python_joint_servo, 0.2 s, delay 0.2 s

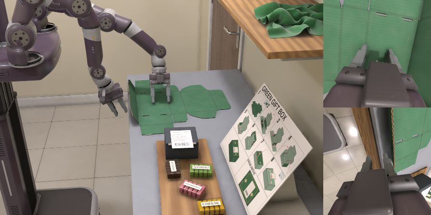R joints -9 24 73 82 -3 -21 -78, 400 -130 907, 37 8 -93, 93 -1 37, 34. L joints -9 87 17 28 38 51 -106, 586 2 880, 0 -48 -88, -100 1 0, 60. Torso joints 868. Base. Camera 460 -1665 1768, 7 87 -49, 100 -9 -2
right.servo_j([-0.159, 0.416, 1.266, 1.431, -0.061, -0.359, -1.359])
right.gripper.move(0.034)
left.servo_j([-0.151, 1.516, 0.291, 0.483, 0.657, 0.889, -1.858])
left.gripper.move(0.060)
torso.move(0.868)
base.move(0.000, 0.000, 0.000)

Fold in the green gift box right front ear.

right.servo_j([-0.119, 0.484, 1.167, 1.394, -0.129, -0.141, -1.328])
left.servo_j([-0.153, 1.539, 0.279, 0.474, 0.653, 0.893, -1.849])
